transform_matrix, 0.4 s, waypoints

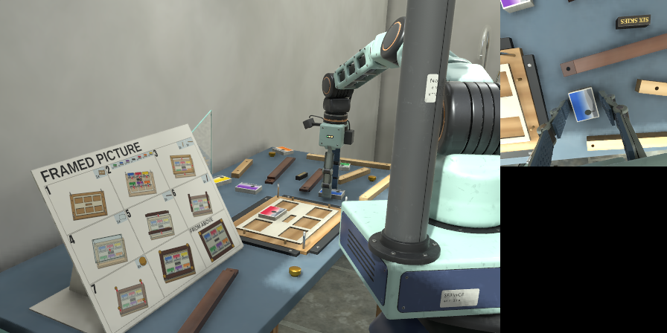R 704 5 26, 0 1 -100, 87 -49 -1, 63. Base. Camera -696 421 516, 95 -13 -29, -13 -99 2
matrix: 0.489 0.872 -0.004 0.704 0.872 -0.489 0.014 0.005 0.010 -0.010 -1.000 0.026; gripper: 0.063
base: 0.000 0.000 0.000

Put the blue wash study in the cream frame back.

matrix: 0.489 0.872 -0.003 0.704 0.872 -0.489 0.014 0.005 0.010 -0.010 -1.000 0.026; gripper: 0.035
